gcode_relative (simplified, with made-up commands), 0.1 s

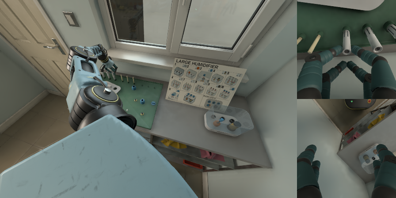R 431 -197 347, 0 0 -100, 0 100 0, 112, tips 19 -66 131, 19 66 131, -19 66 131, -19 -66 131. L 274 813 91, 28 17 -94, -50 87 0, 14, tips 19 15 131, 19 -15 131, -19 -6 132, -19 8 131. Base. Head 54 52. Camera 97 63 617, 36 50 -79, 81 -59 0

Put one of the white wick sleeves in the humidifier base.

T2 G91 G1 X0.0 Y0.0 Z0.0 A0.0 B0.0 C0.0 S0.0
T2 M100 (thumb) 0.0 -3.0 -1.0
T2 M100 (index) 0.0 5.2 -2.1
T2 M100 (middle) 0.0 4.0 -2.9
T2 M100 (ring) 0.0 -5.0 -2.0
